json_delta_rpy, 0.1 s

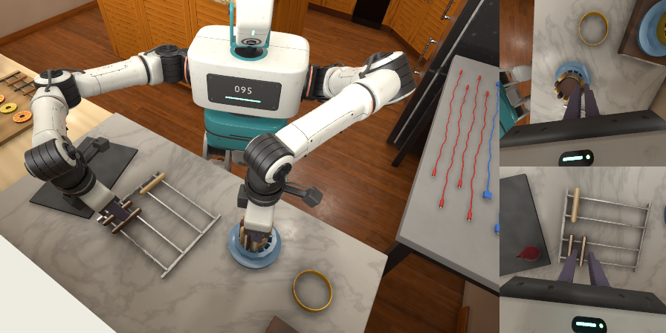R 481 -258 953, -19 10 -98, 46 89 0, 27. L 511 98 1020, -1 0 -100, 100 -3 -1, 9. Base. Camera 812 98 1618, -63 -6 -77, -15 99 5

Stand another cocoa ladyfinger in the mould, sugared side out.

{"right": {"position": {"x": -0.6, "y": -0.3, "z": -1.7}, "rotation": {"roll": 0.2, "pitch": 0.2, "yaw": 0.4}}, "left": {"position": {"x": -0.6, "y": -0.2, "z": -1.1}, "grip": 0.05}}
